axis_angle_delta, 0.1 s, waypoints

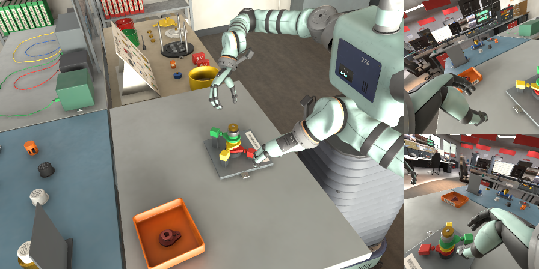R 474 -104 173, -13 51 -85, 97 23 0, 43, tips 13 11 105, 20 67 105, 5 67 105. L 463 185 190, 3 -39 -92, -100 -9 0, 48, tips 13 -8 105, 20 -70 106, 5 -70 106. Base. Camera 736 682 754, -16 -74 -65, -96 27 -7

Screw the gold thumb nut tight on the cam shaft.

right position: -0.1 -3.3 0.4; rotation: -0.51 -0.05 -0.86 3.8; gripper: 4.4; thumb: 0.0 0.0 0.0; index: 0.0 0.1 -0.1; middle: 0.0 0.1 0.0
left position: -0.1 0.0 0.0; rotation: 0.34 0.29 0.89 0.6; thumb: 0.0 0.0 0.0; index: 0.0 0.0 0.0; middle: 0.0 0.1 0.0
base: 0.0 0.0 0.0
